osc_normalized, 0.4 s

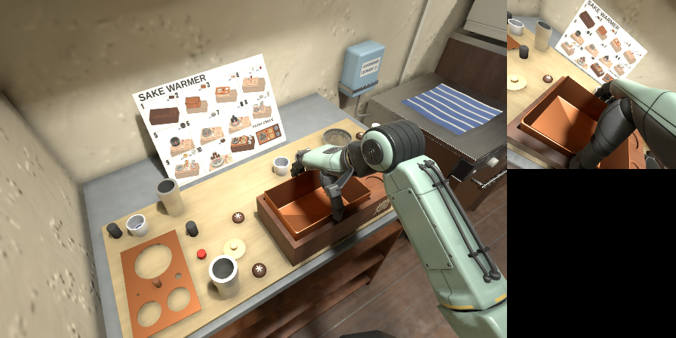R 228 -426 126, 0 1 -100, 39 -92 -1, 115, tips 19 -17 144, 27 134 143, 5 134 145, -16 134 142. Base. Camera 391 -29 651, -3 -69 -72, -99 11 -7

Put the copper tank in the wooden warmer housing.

[-0.002, -0.002, -0.036, 0.000, 0.000, 0.000, -1.00, 0.000, 0.000, 0.000, 0.000, 0.000, 0.000, 0.000, 0.000, 0.000, 0.000, 0.000, 0.000, 0.000, 0.000, 0.000]
